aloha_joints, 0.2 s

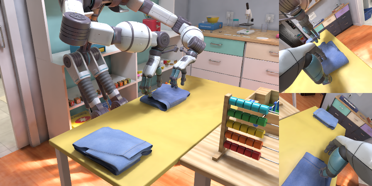R joints 101 44 -98 115 -113 104 -14, 592 -181 107, 0 20 -98, -4 -98 -20, 69, tips 21 14 153, 30 102 154, 6 103 155. L joints 73 46 -68 103 95 -55 -53, 602 54 63, -1 -15 -99, 6 99 -15, 69, tips 21 -13 153, 30 -103 155, 5 -103 154. Torso joints 458. Base. Camera 1345 -1261 635, -57 73 -39, 79 61 -2
[1.270, 0.794, -1.179, 1.799, 1.654, -0.958, -0.923, 0.58, 0.021, -0.013, 0.153, 0.030, -0.103, 0.155, 0.005, -0.103, 0.154, 1.770, 0.760, -1.714, 2.015, -1.968, 1.808, -0.238, 0.58, 0.021, 0.014, 0.153, 0.030, 0.102, 0.154, 0.006, 0.103, 0.155, 0.458, 0.000, 0.000, 0.000]

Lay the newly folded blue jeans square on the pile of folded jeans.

[1.258, 0.790, -1.181, 1.789, 1.649, -0.950, -0.937, 0.58, 0.021, -0.014, 0.153, 0.030, -0.102, 0.155, 0.005, -0.103, 0.154, 1.747, 0.722, -1.728, 1.984, -1.988, 1.817, -0.204, 0.58, 0.021, 0.013, 0.153, 0.030, 0.103, 0.154, 0.006, 0.102, 0.155, 0.458, 0.000, 0.000, 0.000]
